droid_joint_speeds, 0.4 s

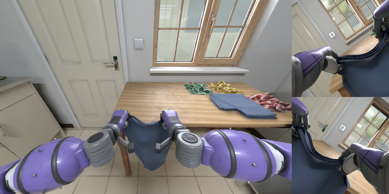R joints 97 47 -89 129 -8 -78 89, 552 -88 886, 58 4 -81, 81 6 58, 0, tips 18 43 122, 23 59 126, 5 56 125, -12 52 122. L joints 78 46 -68 129 -9 -74 75, 553 97 885, 58 -6 -82, -81 6 -58, 0, tips 21 -55 120, 21 -70 125, 4 -43 123, -13 -54 122. Torso joints 346. Base. Head 0 32. Camera 199 2 1248, 85 0 -52, 0 -100 0

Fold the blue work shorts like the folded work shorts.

[0.00, -0.01, 0.00, 0.00, 0.00, -0.01, 0.00, 1.00, 0.000, 0.000, 0.000, 0.000, 0.000, 0.000, 0.000, 0.000, 0.000, 0.000, 0.000, 0.000, 0.00, 0.01, 0.00, 0.00, 0.00, 0.01, 0.00, 1.00, 0.000, 0.000, 0.000, 0.000, 0.000, 0.000, 0.000, 0.000, 0.000, 0.000, 0.000, 0.000, 0.000, 0.000, -0.118, -0.004, 0.00, 0.00]
